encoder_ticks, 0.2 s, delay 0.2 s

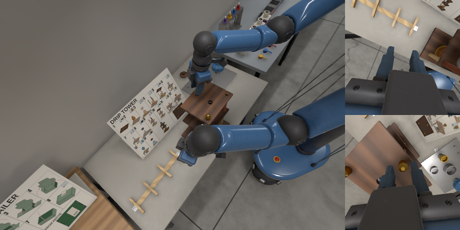R joints -31 63 47 0 -102 2, 664 140 345, 12 7 -99, 50 -87 0, 33. L joints 23 46 75 13 -105 -33, 685 423 323, 33 -9 -94, -26 -97 0, 33. Torso joints 685. Base. Camera 611 629 988, 18 -47 -86, -98 -15 -12
1691,2769,2580,2046,889,2066,33,2312,2577,2904,2194,850,1673,33,685,0,0,2048

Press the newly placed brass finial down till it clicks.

1690,2754,2567,2046,916,2066,33,2312,2576,2904,2194,850,1673,33,685,0,0,2048
